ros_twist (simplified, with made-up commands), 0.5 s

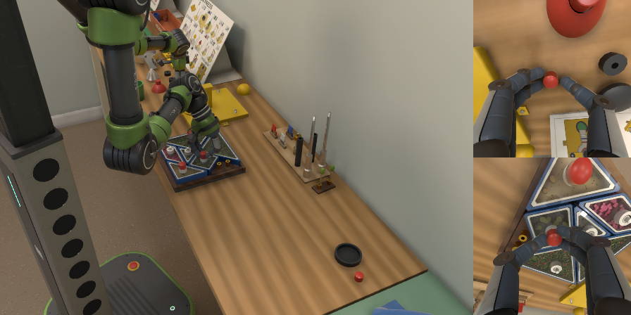R 362 -107 874, -1 10 -99, -37 93 10, 12, tips 0 -14 144, 12 15 146, -12 15 146. L 626 370 819, -2 -3 -100, 55 84 -3, 25, tips 0 22 145, 12 -20 147, -12 -21 146. Base. Camera -346 -1024 1774, 53 57 -62, 73 -68 0

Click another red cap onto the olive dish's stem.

right_twist: {linear: {x: 0.001, y: -0.022, z: 0.058}, angular: {x: 0.00, y: 0.00, z: 0.00}}
right_gripper: {position: 0.041}
right_thumb: {thumb_x: 0.000, thumb_y: -0.037, thumb_z: 0.004}
right_index: {index_x: 0.000, index_y: 0.039, index_z: 0.003}
right_middle: {middle_x: 0.000, middle_y: 0.037, middle_z: 0.003}
left_twist: {linear: {x: 0.002, y: 0.001, z: -0.001}, angular: {x: 0.00, y: 0.00, z: 0.00}}
left_gripper: {position: 0.012}
left_thumb: {thumb_x: 0.000, thumb_y: -0.008, thumb_z: 0.000}
left_index: {index_x: 0.000, index_y: 0.013, index_z: 0.000}
left_middle: {middle_x: 0.000, middle_y: 0.012, middle_z: 0.000}
cmd_vel: {linear: {x: 0.000, y: 0.000}, angular: {z: 0.000}}
